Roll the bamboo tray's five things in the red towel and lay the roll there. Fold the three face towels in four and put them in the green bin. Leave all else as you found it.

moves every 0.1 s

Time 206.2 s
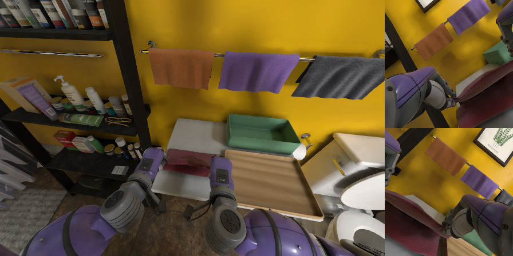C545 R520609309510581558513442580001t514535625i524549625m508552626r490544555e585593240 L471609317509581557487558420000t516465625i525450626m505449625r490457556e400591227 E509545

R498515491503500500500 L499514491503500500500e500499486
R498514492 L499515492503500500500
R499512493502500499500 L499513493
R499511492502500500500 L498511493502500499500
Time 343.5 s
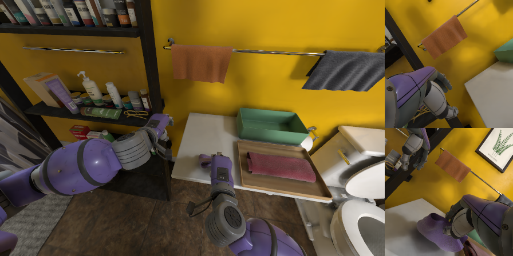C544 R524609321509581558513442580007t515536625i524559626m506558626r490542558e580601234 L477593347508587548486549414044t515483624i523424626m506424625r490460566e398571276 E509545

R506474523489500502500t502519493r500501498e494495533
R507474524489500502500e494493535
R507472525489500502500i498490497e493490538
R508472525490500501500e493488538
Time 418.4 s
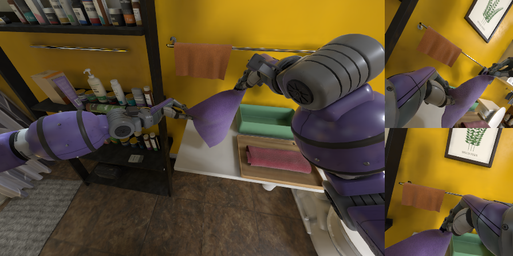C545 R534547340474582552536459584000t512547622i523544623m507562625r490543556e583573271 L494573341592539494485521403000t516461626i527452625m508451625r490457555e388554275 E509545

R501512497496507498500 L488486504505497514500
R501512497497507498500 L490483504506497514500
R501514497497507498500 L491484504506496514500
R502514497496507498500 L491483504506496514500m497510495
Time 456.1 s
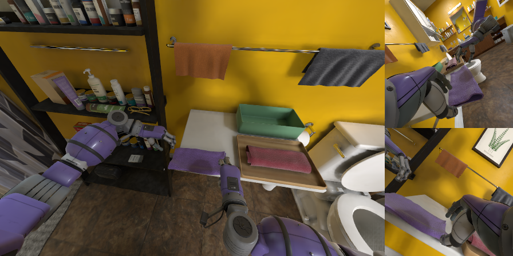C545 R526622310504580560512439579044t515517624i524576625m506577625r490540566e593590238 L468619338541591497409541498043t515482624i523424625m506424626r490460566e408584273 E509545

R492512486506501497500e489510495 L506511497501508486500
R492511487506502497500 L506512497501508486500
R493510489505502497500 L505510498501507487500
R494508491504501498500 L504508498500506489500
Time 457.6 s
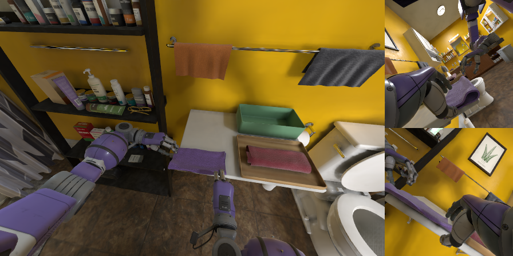C545 R522628303511572568510431572044t515517624i524576625m506577625r490540566e587595234 L472625336564577490424564511043t515482624i523424625m506424626r490460566e419588278 E509545

hold
hold
L499501500500500499500t500494500i500505500m500505499
L499503500499500497500
L499507500499500494500
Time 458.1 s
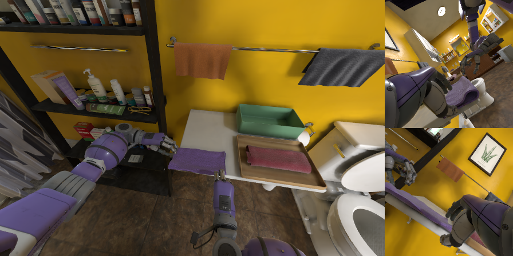C545 R522628303511572568510431571044t515517624i524576625m506577625r490540566e587595234 L472625336564576490425565511038t515480625i523426625m506427625r490460566e419588278 E509545

L498510500499501492500t500497499i500501500
L498512500499500491500t501492498i500503499m500504499r500500498
L498514500498500489500t500499500i500501500m501500500r499500500
L499513500498500490500t500496500i500502500m500502500r500500499
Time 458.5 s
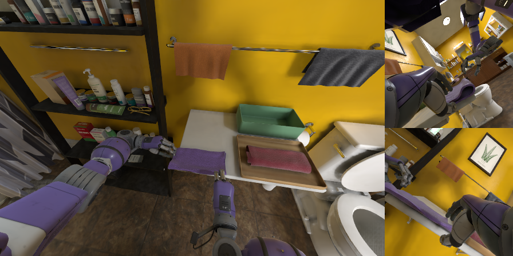C545 R522628303511572568510431572044t515517624i524576625m506577625r490540566e587595234 L472630336575566489435576510027t516472623i523430625m506431624r490460565e426586284 E509545

L501508498499500494500t499504501i500500501m500499501r500500501e525478529
L502502498500501498500e512488514
Le504496505
Lt500502500
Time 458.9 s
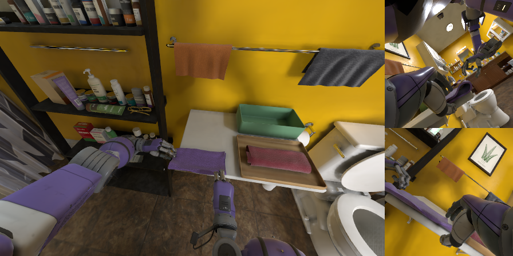C545 R522628303510572568510431572044t515517624i524576625m506577625r490540566e587595234 L472632336579561488440580509030t515476624i523430626m506430625r490460566e433580291 E509545

R500499501
hold
R500500500 Le497504496
R500500497 L499500497 B502500500
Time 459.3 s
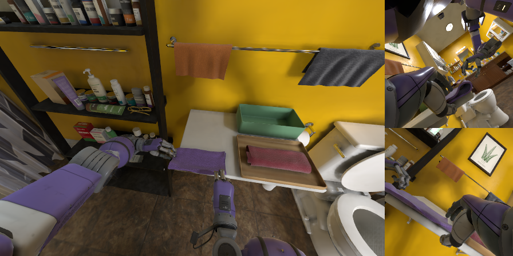C545 R522628303510572568510431572044t515517624i524576625m506577625r490540566e587595234 L472632336578561488440579510031t515477624i523430626m506430625r490460566e433580291 E509545

R499500494 L498501494 B505500500
R498500492 L498501492 B509500500
R498500490 L498500490 B512500500
R498500488 L499500488 B513500500
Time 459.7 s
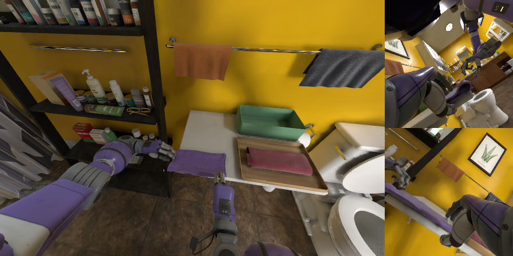C545 R525627293511572568511431571044t515517624i524576625m506577625r490540566e589595226 L475631327578561487440579510031t515477624i523430626m506430625r490460566e430587277 E509545

R498501486 L498500486 B514500500
R498501487e499501496 L498500486 B513500500
R498500488e499501497 L498500487 B513500500
R499500490e499501497 L498500490 B511500500
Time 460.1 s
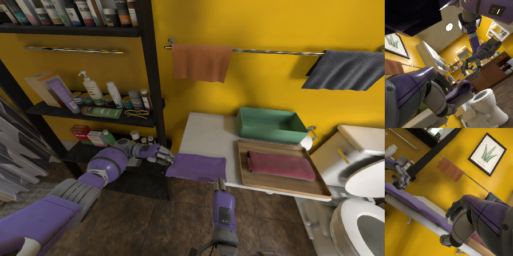C544 R520626291510572568510431571044t515517624i524576625m506577625r490540566e586595227 L470631324578561488440579510031t515477624i523430626m506430625r490460566e421591270 E509545

R499500492 L499500492 B508500500
R499500496 L499500496 B504500500
hold
R500500499
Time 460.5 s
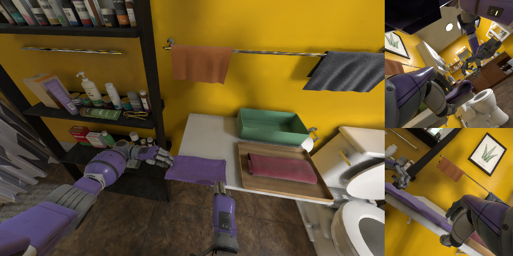C544 R524626297511572568511431571044t515517624i524576625m506577625r490540566e590595234 L474630330578561487440579510031t515477624i523430626m506430625r490460566e424591277 E509545

hold
hold
hold
L500501500
L501502500500500499500
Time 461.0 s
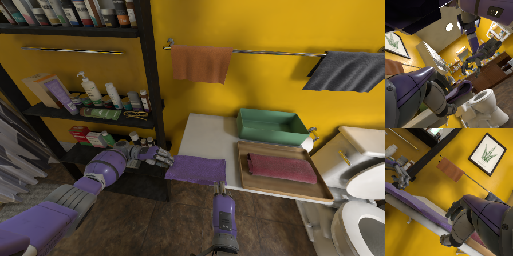C544 R524626297511572568511431571044t515517624i524576625m506577625r490540566e590595234 L474630330578561487440579510031t515477624i523430626m506430625r490460566e424591277 E509545

L502504500499500497500
L503505500499500496500
L504506500500500496500
L505506499500500496500
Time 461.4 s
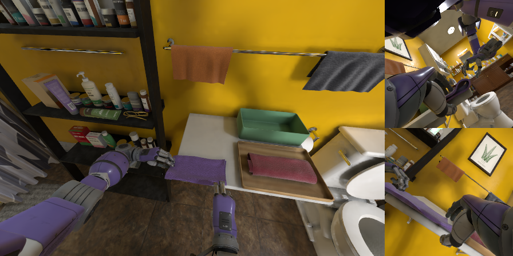C544 R524626297511572568511431571044t515517624i524576625m506577625r490540566e590595234 L476632330581557487444582509031t515477624i523430626m506430625r490460566e427591280 E509545

L506505499499500496500
L507504499499500497500
L506502499
L505501499
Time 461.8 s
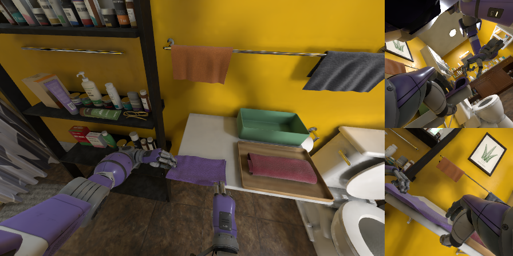C544 R524626297511572568511431571044t515517624i524576625m506577625r490540566e590595234 L478633330584553486448585509031t515477624i523430626m506430625r490460566e431591282 E509545

L503501499
hold
L501500500
Li500500499
hold
Lm501500500
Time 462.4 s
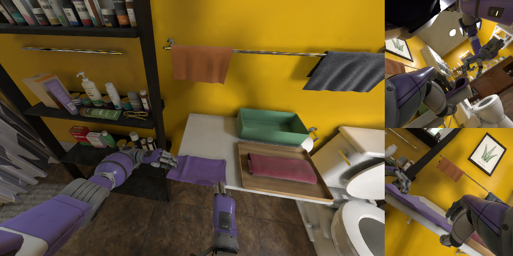C544 R524626297511572568511431571044t515517624i524576625m506577625r490540566e590595234 L479633330584553486448585508032t515477624i524429625m507430625r490460566e431591281 E509545

hold
Lt500498500i500501500m500503500
Lt500495500i500503500m500505500
L500499500m500505500
L499498500t500496500i500503500m500506499
L499498500t500496500i500504500m500506499
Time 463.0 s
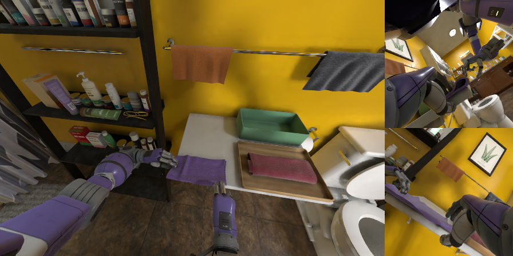C544 R524626297511572568511431571044t515517624i524576625m506577625r490540566e590595234 L479633330584553486448585509024t515472624i524432625m507433626r490460566e431591281 E509545

L499498500m499506499
L499497500t500497500i500504500m500506500
L499497500t500497500i500504500m500506500
L499497500t500497500i500504500m500506499
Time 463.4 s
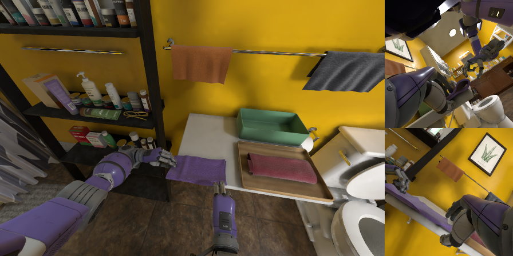C544 R524626297511572568511431571044t515517624i524576625m506577625r490540566e590595234 L479632330584553486448585509015t515468624i524436625m507439626r490460566e430592280 E509545

L499497500t500496500i500504500m500507499
L499497501t500496500i500504500m500506499
Lt500496500i500504500m500506500
L499499500t500496500i500504500m499506499
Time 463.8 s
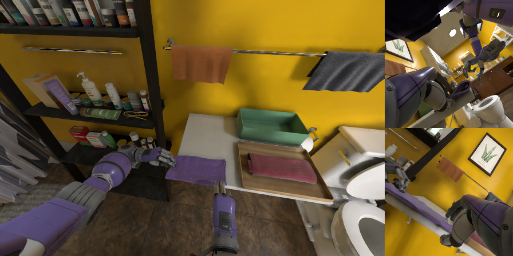C544 R524626297511572568511431571044t515517624i524576625m506577625r490540566e590595234 L478630330584553486448585509007t515464624i524441625m507444626r490460566e429592279 E509545

L500499500t500495500i500505500m499507499
L500500500t500494500i500505500m500506499
Lt500493499i500506499m500503498
Lt500497499i499507499
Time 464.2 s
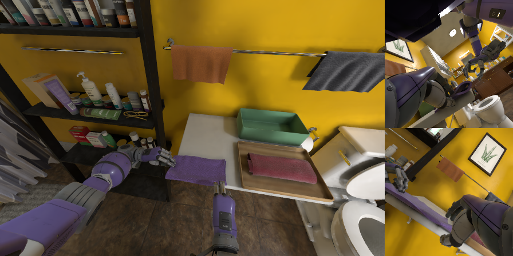C544 R524626297511572568511431571044t515517624i524576625m506577625r490540566e590595234 L478630330584553486448585508004t515463626i525444626m507445628r490460566e429592279 E509545

Li499507499
Lt500495498i499505499
Lt501488497i498504498m499506497
Lt501483495i498506497m499509496r500500497
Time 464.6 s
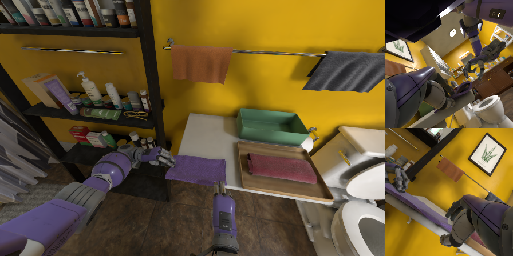C544 R524626297511572568511431571044t515517624i524576625m506577625r490540566e590595234 L478630330584553486448585508004t515464625i525446626m507444626r490460566e429592279 E509545

Lt502480493i498508496m499510495
Lr500500497
L500500500r500500497
L500498500
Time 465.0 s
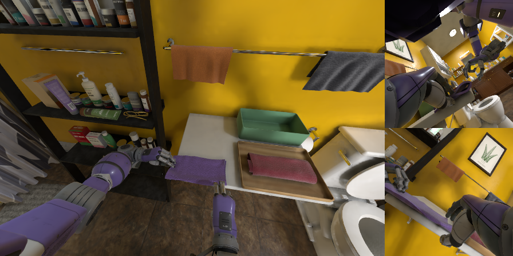C544 R524626297511572568511431571044t515517624i524576625m506577625r490540566e590595234 L478630330584553486448585508002t515462625i525445626m507444626r490460562e429592279 E509545

L501496500500500501500i497509497r500500497
L502493500501500503500r500499497
L503489499501500505500
L505484499501500506500r500499498
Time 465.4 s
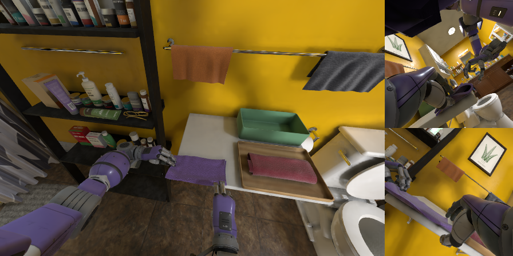C544 R524626297511572568511431571044t515517624i524576625m506577625r490540566e590595234 L479627330581557487444582509001t514462625i524445626m507445626r490459558e426593276 E509545

L508480499501500508500r500499498
L511476499502500510500
L515474498502500512500r500499499
L519474497502500512500r500499499e484494495
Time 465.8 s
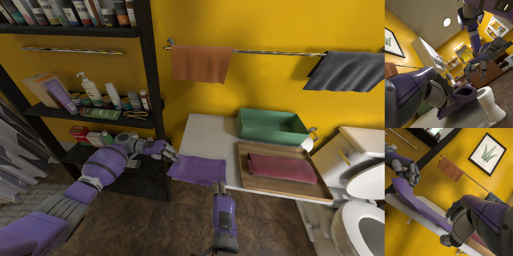C544 R524626297511572568511431571044t515517624i524576625m506577625r490540566e590595234 L483619329572568488433573511001t514462625i524445626m507445626r490458556e420593271 E509545

L522475496502500512500
L525478496502500513500
L528481496502499513500
L530485496502499513500
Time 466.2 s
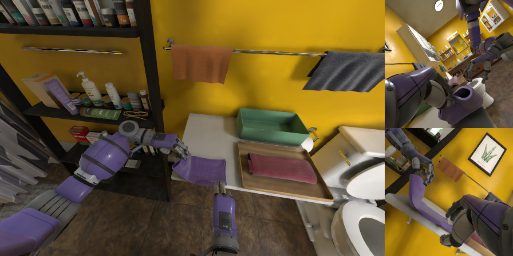C544 R524625297511572568511431571044t515517624i524576625m506577625r490540566e590595234 L492611328559580490421560513001t514462625i524446626m507445626r490457556e416590273 E509545

L532488496502500513500
L533492496503500513500
L533496495503500513500
L532500495502500513500
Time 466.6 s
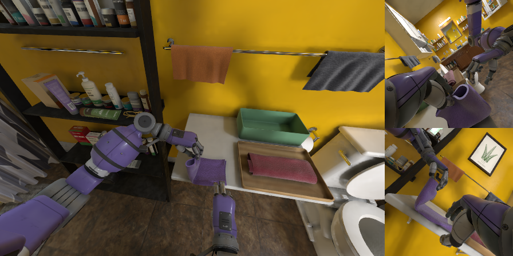C544 R524625297511572568511431571044t515517624i524576625m506577625r490540566e590595234 L506607326540591494410541514001t514462625i524446626m506445626r490457556e421587280 E509545

L532504495502500513500
L530508496502500512500
L529511496502500511500
L527513496502500510500
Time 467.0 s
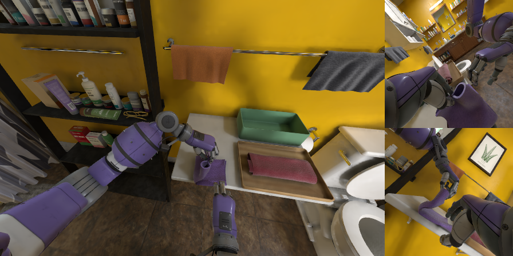C544 R524625297511572568511431571044t515517624i524576625m506577625r490540566e590595234 L519610324523597496404523515001t514462625i524446626m506446626r490457556e431586287 E509545

L524513496502500510500
L521514497502500509500
L520514497501500508500
L518514497501500508500
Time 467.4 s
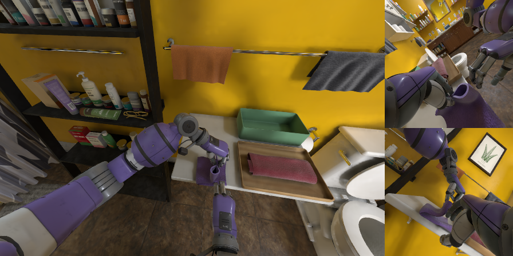C544 R524626297511572568511431571044t515517624i524576625m506577625r490540566e590595234 L527616323510599498402510516001t514462625i524446626m506446626r490457556e440586291 E509545

L517513498502500508500
L514512498502500508500
L512512498502500508500
L510510498502500509500
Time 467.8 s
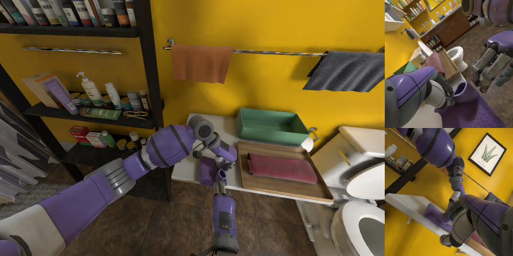C544 R524625297511572568511431571044t515517624i524576625m506577625r490540566e590595234 L533621322498600500401498516001t514463625i524446626m506446625r490457556e448585293 E509545

L509509499501500509500
L507507499501500508500
L505505499502500507500
L503503499502500505500
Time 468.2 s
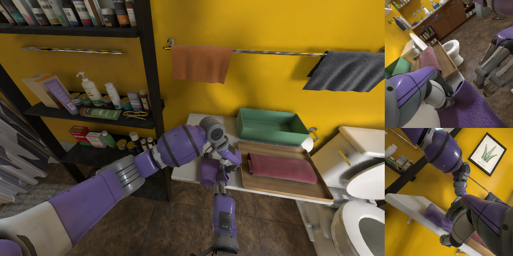C544 R524626297511572568511431571044t515517624i524576625m506577625r490540566e590595234 L536624322487599502402487516001t514463625i524446626m506446625r490457556e455583295 E509545

L502502500501500503500
L502502500
hold
hold
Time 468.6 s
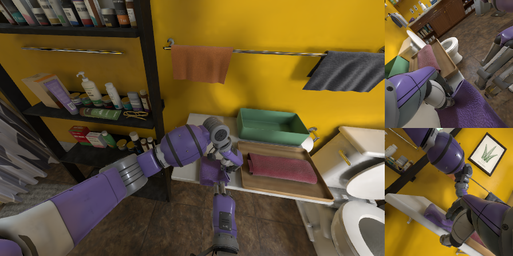C544 R524626297511572568511431571044t515517624i524576625m506577625r490540566e590595234 L536625322483599503403483516001t514463625i524446626m506446625r490457556e456583295 E509545

hold
Lt502484495i499506498m499507497r500500501
Lt501496498i500496499m500497499r500502504
Lt501510499i500484501m500487500r500502508
Lt501515499i500486500m500484499r500500507
Lt500517500i500487500m500486500r500501506
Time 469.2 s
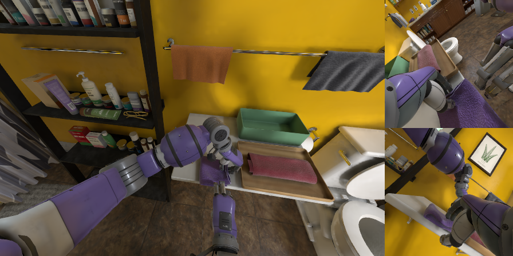C544 R524626297511572568511431571044t515517624i524576625m506577625r490540566e590595234 L536625322483599503403483516020t515470624i524434626m506434625r490459563e456583295 E509545

Lt500509500i500494499m500494500
Lt500502500
Li500499500
L501500500i500501500
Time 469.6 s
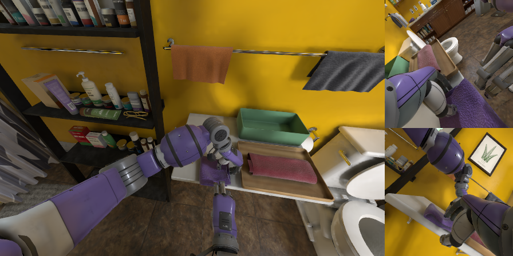C544 R524625297511572568511431571044t515517624i524576625m506577625r490540566e590595234 L536625322483599503403483516035t515478624i524428625m506428625r490460566e456583295 E509545

L502500499i500501500
L503500499
hold
L502500500
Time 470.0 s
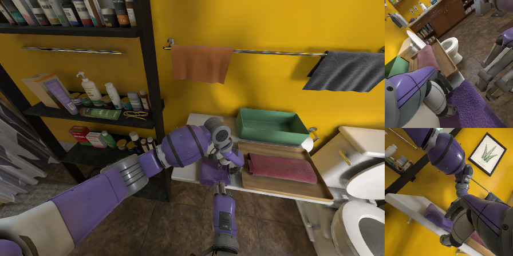C544 R524625297511572568511431571044t515517624i524576625m506577625r490540566e590595234 L537625321483599503403483516034t515478624i524429625m506428625r490460566e457583295 E509545

L502500500
L503500500
L503500500
hold
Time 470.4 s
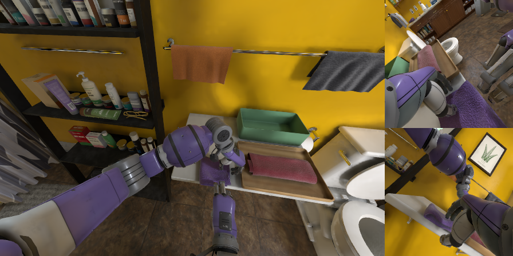C544 R524625297511572568511431571044t515517624i524576625m506577625r490540566e590595234 L539625321483599503403483516034t515478624i524429625m506428625r490460566e458583295 E509545

L502500499
L502500499
L503500500
L502500500
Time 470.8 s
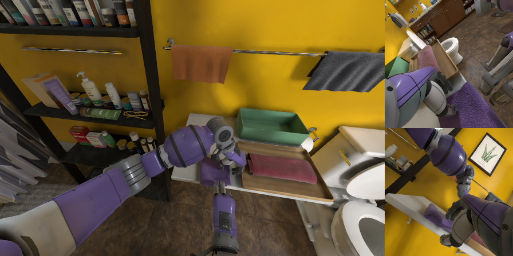C544 R524625297511572568511431571044t515517624i524576625m506577625r490540566e590595234 L539625321483599503403483516034t515478624i524429625m506428625r490460566e459583295 E509545

L502500500
hold
hold
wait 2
R502499499 L500499500t500505500i500495500m500495500
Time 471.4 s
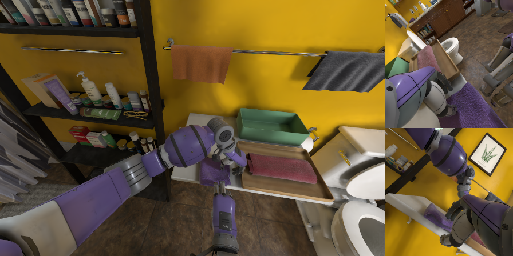C544 R524625297511572568511431571044t515517624i524576625m506577625r490540566e590595234 L540625321483599503403483516034t515478624i524429625m506428625r490460566e459583295 E509545

R504497499 L500497500
R508494498 L501495500
R512491498 L501493500
R516489497 L502491499
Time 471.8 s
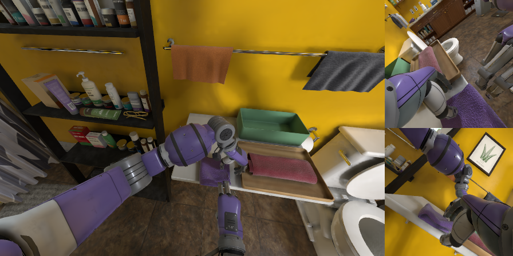C544 R528623296511572568511431572044t515517624i524576625m506577625r490540566e593593233 L540623321483599503403483516044t515483624i524424625m506423625r490460566e459582296 E509545

R519487497 L502489499
R521485497 L501488499499498500500
R521484498 L499488499499496499500
R521483499e519481498 L497489498499493497500
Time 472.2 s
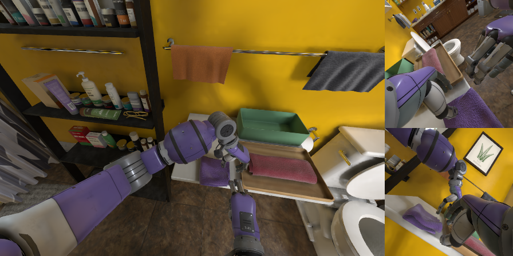C544 R536617295511572568511431572044t515517624i524576625m506577625r490540566e601586230 L540618321484599502402484513044t515483624i524424625m506423625r490460566e459581296 E509545

R522483501501501500500 L495490497500491495500
R522483503 L494491497500488494500
R522482503 L492491496500485493500
R523481504 L492490495500484492500
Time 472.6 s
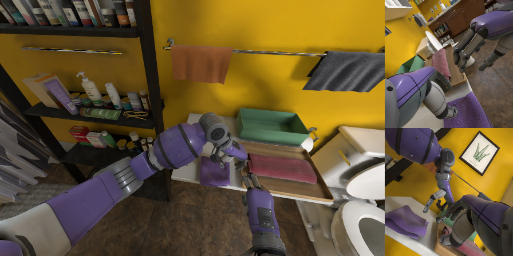C544 R546609296511572568511431571044t515517624i524576625m506577625r490540566e610578229 L538614319494600500400494493044t515483624i524424625m506423625r490460566e453585294 E509545

R523481505 L491491494501484492500
R520483505 L491493494501484492500
R514488503 L491494494502484492500
R507495502 L495496496501490495500
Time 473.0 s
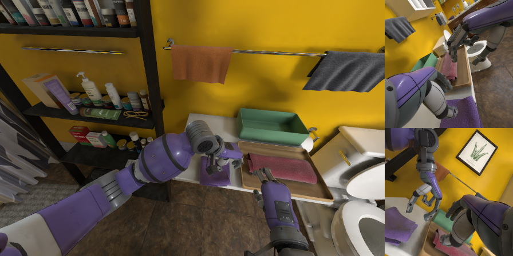C544 R553603298511572568511431571044t515517624i524576625m506577625r490540566e616568226 L535611317505600502405506471044t515483624i524424625m506423625r490460566e445590287 E509545

L498499499
L500501500500500500500
hold
L500500500
hold
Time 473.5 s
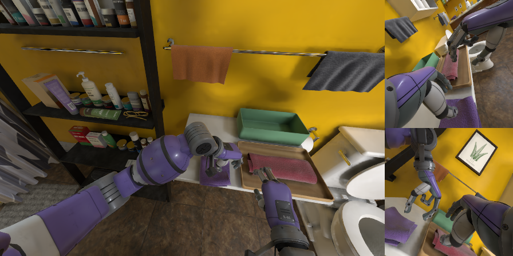C544 R554603298511572569511430571044t515517624i524576625m506577625r490540566e616568226 L535611316506600502405506470044t515483624i524424625m506423625r490460566e444591286 E509545

R499500499
hold
hold
hold
R501500501 L499500499500498499500
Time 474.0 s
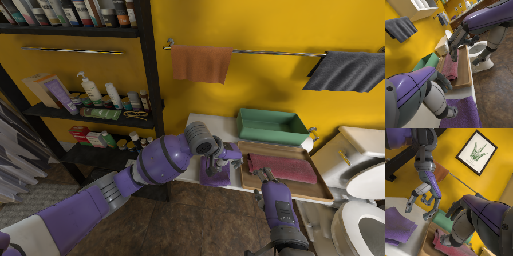C544 R553603298511572569511430571044t515517624i524576625m506577625r490540566e616568226 L535611317506600502405506470044t515483624i524424625m506423625r490460566e444591286 E509545

R502501503 L498500497501496498500
R504501506499500500500 L496501495502494496500
R505500509498500501500 L495501494502491494500
R507500512 L493503492503488493500
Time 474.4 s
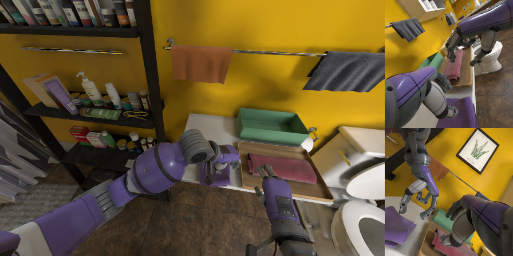C544 R555603301511573567512432572044t515517624i524576625m506577625r490540566e617567227 L533611315512599505409513460044t515483624i524424625m506423625r490460566e441594281 E509545

R509501513498500500500e504490506 L491503490504485492500
R510501514498500500500 L491503489505484491500
R509501515498500501500 L491503489506484491500
R510501515498500501500 L491503488506484492500
